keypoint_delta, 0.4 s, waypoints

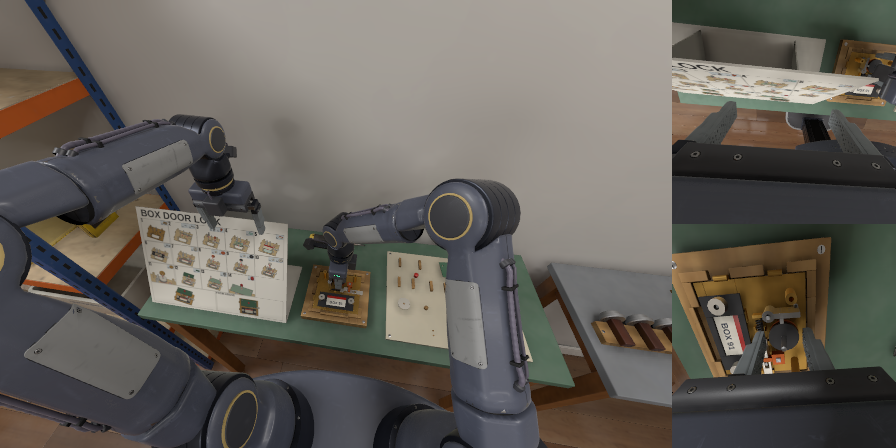R 12 677 390, 0 100 0, 15 0 99, 43. L -233 439 390, 0 100 0, 99 0 -14, 110. Base. Camera 1590, 0 74 67, 100 0 0

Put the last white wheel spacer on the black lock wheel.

R500484500499500493501500507 L501500500499500500499500500 B500500501
